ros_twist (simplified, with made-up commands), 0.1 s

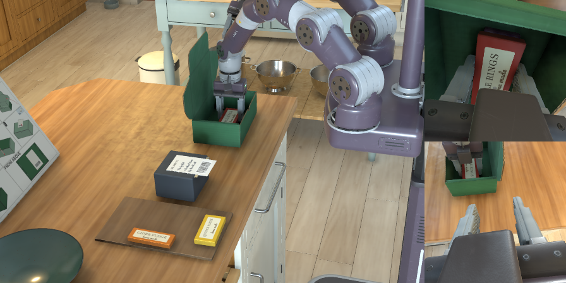R 521 -299 198, 11 82 -56, 98 1 20, 50. L 467 -69 28, 1 4 -100, -100 -4 -1, 55. Base. Camera -78 1601 983, 30 -81 -51, -95 -31 -5

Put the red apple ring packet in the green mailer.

right_twist: {linear: {x: 0.000, y: 0.000, z: 0.000}, angular: {x: 0.00, y: 0.00, z: 0.00}}
right_gripper: {position: 0.050}
left_twist: {linear: {x: -0.001, y: -0.003, z: 0.004}, angular: {x: 0.03, y: 0.04, z: -0.03}}
left_gripper: {position: 0.045}
cmd_vel: {linear: {x: 0.000, y: 0.000}, angular: {z: 0.00}}
